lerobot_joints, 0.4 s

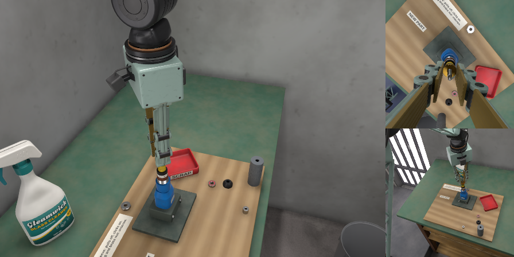R joints 1 31 98 0 51 -43, 796 -18 246, 0 0 -100, 66 -75 0, 25. Torso joints 148. Camera 555 454 727, 25 -74 -62, -95 -32 0
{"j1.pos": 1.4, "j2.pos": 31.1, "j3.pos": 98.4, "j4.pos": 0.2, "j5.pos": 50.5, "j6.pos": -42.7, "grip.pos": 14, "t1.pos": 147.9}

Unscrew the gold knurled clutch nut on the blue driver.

{"j1.pos": 1.4, "j2.pos": 31.1, "j3.pos": 98.3, "j4.pos": 0.1, "j5.pos": 50.7, "j6.pos": -80.3, "grip.pos": 0, "t1.pos": 147.9}
